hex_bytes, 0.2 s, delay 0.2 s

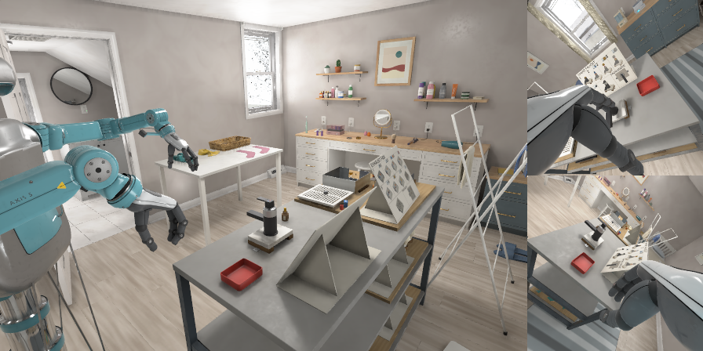R -230 322 550, 0 100 0, 69 0 72, 28, tips 15 25 124, 21 68 125, 4 68 125. L -342 323 1119, 0 100 0, -92 0 40, 96, tips 15 12 123, 21 -106 124, 4 -106 125. Base. Camera 665, -1 32 95, 100 4 0

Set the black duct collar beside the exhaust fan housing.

800800800800800800B6180080080080080080080080080080080080080080080000080080080080080080080080080081EB4B6DA
